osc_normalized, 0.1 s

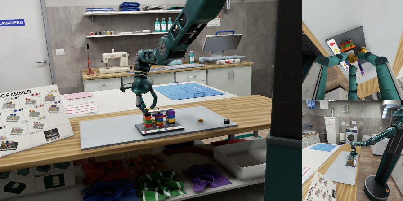R 530 -292 135, -1 -29 -96, -4 -96 29, 34, tips 0 -26 153, 22 13 153, -22 12 152. Base. Camera -143 789 473, 50 -83 -23, -86 -50 -5

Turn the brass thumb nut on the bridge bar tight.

[-0.003, 0.000, -0.002, 0.000, -0.004, 0.329, 0.53, 0.000, 0.000, 0.000, 0.000, 0.000, 0.000, 0.000, 0.000, 0.000, 0.000, 0.000, 0.000]
